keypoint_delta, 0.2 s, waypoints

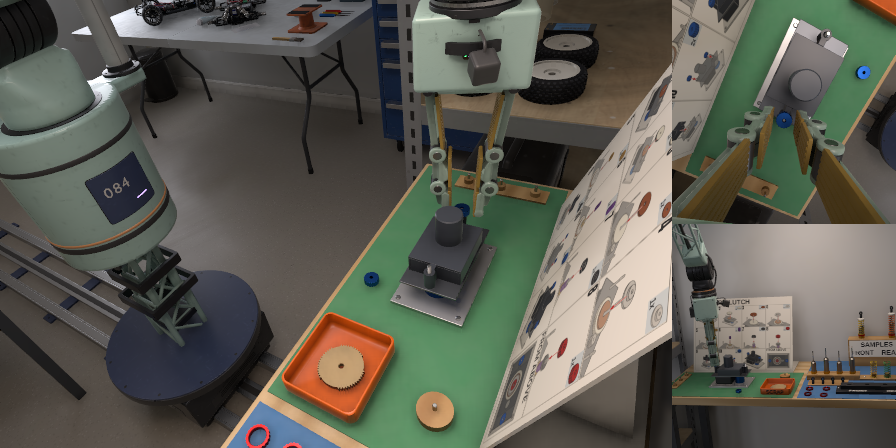R 117 375 469, -2 100 -3, -97 -1 22, 29. Camera 475, -10 65 76, 99 15 0

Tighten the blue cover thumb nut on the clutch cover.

R499502499502500518501499484
